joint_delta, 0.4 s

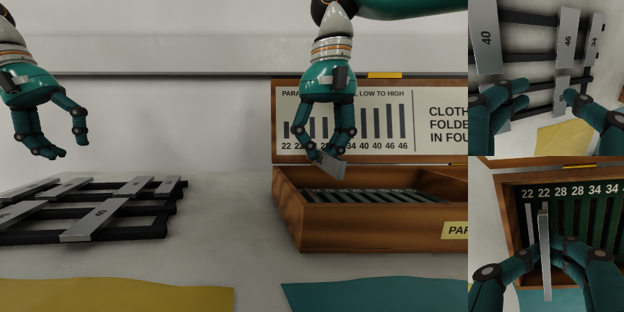R joints 101 55 -68 89 95 -94 146, 536 -153 118, -1 1 -100, 0 -100 -1, 3, tips 0 -12 145, 12 9 146, -12 9 146. L joints 93 77 -68 74 -62 82 -69, 567 320 127, 3 -41 -91, 6 -91 41, 39, tips 0 29 145, 12 -28 146, -12 -28 147. Torso joints 441. Base. Head 0 12. Camera 198 0 184, 98 0 -21, 0 -100 0

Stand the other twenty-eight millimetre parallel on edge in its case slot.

R476527499503490515470497t500531481i500476487m500476487 L547477437434405538475501t500500500i500500500m500500500 B500500500 E501500
